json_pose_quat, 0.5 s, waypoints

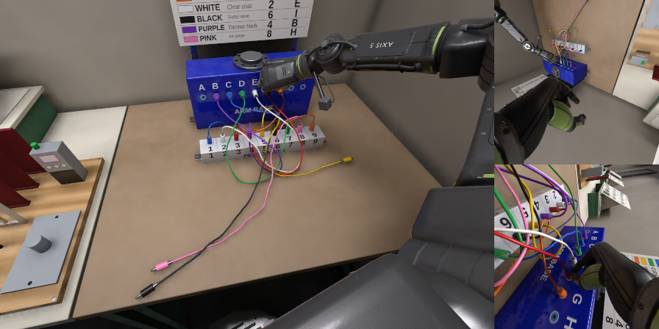R 619 -364 143, 69 -19 -70, 25 97 -1, 0, tips 13 41 124, 17 52 125, 6 44 71, -10 41 63, -22 39 57. L 635 164 483, 81 2 -59, 38 75 54, 14, tips 15 -26 124, 15 -68 126, 6 -43 74, -10 -40 66, -21 -39 60. Base. Head -26 49. Camera 94 -36 505, 59 -29 -75, -44 -90 0
{"right": {"position": [0.619, -0.364, 0.143], "rotation": [0.385, 0.114, 0.914, -0.055], "gripper": 0.000, "thumb": [0.013, 0.041, 0.124], "index": [0.017, 0.052, 0.125], "middle": [0.006, 0.044, 0.071], "ring": [-0.010, 0.041, 0.063], "little": [-0.022, 0.039, 0.057]}, "left": {"position": [0.635, 0.164, 0.483], "rotation": [0.419, 0.312, 0.836, 0.166], "gripper": 0.014, "thumb": [0.015, -0.026, 0.124], "index": [0.015, -0.068, 0.126], "middle": [0.006, -0.043, 0.074], "ring": [-0.010, -0.040, 0.066], "little": [-0.021, -0.039, 0.060]}, "base": [0.000, 0.000, 0.000], "head": [-0.452, 0.851]}

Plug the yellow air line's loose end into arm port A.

{"right": {"position": [0.574, -0.366, 0.175], "rotation": [0.369, 0.171, 0.912, -0.059], "gripper": 0.014, "thumb": [0.015, 0.027, 0.125], "index": [0.016, 0.067, 0.126], "middle": [0.006, 0.044, 0.075], "ring": [-0.010, 0.040, 0.066], "little": [-0.022, 0.039, 0.059]}, "left": {"position": [0.634, 0.165, 0.483], "thumb": [0.016, -0.025, 0.124], "index": [0.015, -0.068, 0.125]}, "head": [-0.450, 0.851]}
